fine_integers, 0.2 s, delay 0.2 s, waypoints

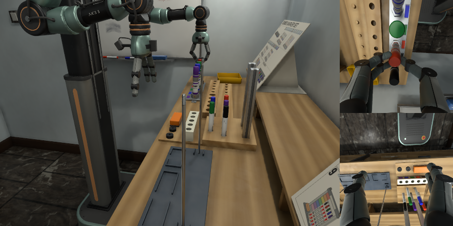R 243 -241 998, 0 0 -100, 0 100 0, 126, tips 0 -75 146, 12 74 147, -12 74 147. L 352 358 961, -1 0 -100, -100 -1 1, 16, tips 0 15 145, 12 -18 146, -12 -17 146. Base. Camera 482 -884 1201, -22 89 -41, 97 23 -2
24278,-24110,99764,-1,-31399,19,12610,0,-7490,14558,1152,7364,14674,-1151,7364,14674,35157,35848,96113,22242,-22116,-55,1554,0,1547,14479,1152,-1775,14606,-1151,-1659,14572,0,0,0

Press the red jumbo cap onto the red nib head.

24244,-24061,99778,-1,-31407,15,12610,0,-7487,14559,1151,7360,14675,-1151,7360,14675,35032,35835,95165,22124,-22264,-40,54,0,173,13895,1152,-628,14221,-1151,-609,14197,0,-57,-1
